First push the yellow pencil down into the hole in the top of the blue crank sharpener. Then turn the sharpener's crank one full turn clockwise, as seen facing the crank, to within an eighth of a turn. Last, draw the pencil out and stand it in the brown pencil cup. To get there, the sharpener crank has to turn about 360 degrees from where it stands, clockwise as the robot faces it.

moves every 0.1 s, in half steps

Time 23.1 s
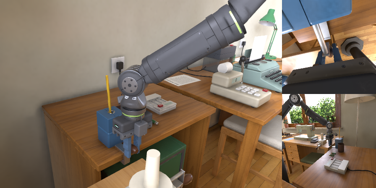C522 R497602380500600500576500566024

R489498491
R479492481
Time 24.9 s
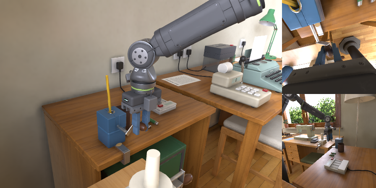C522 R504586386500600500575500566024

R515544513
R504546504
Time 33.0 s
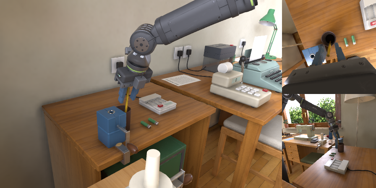C522 R490574417478593530580500560038

R503484494
R507464490500500500517
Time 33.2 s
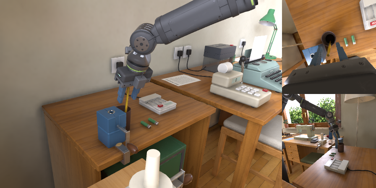C522 R491573417478593530580500560046

R511438483
R516418479500500500517
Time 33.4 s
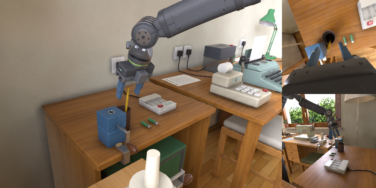C522 R492567415478593530580500560063

R519408476
R519412476500500500508
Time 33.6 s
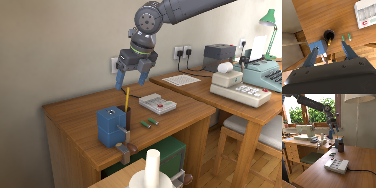C522 R494557413477593530580500560080

R513432482
R510452487
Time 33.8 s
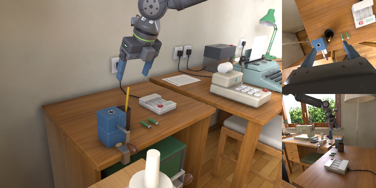C522 R495549411477593530580500560088

R506476494
hold
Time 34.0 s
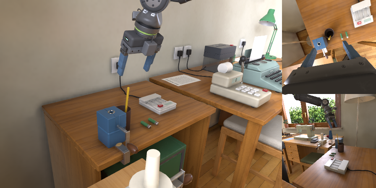C522 R496546410477593530580500560088

hold
hold
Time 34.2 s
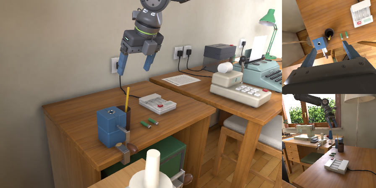C522 R496546410477593530580500560088

hold
hold
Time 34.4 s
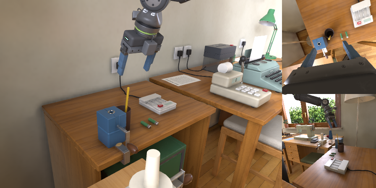C522 R496546410477593530580500560088

hold
hold
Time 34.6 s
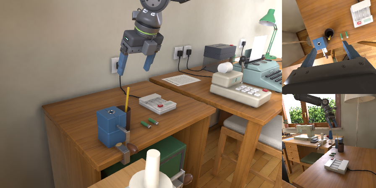C522 R496546410477593530580500560088

hold
hold
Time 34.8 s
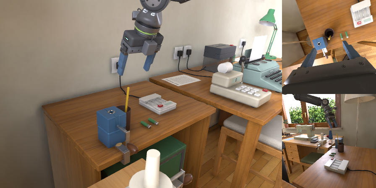C522 R496546410477593530580500560088

done
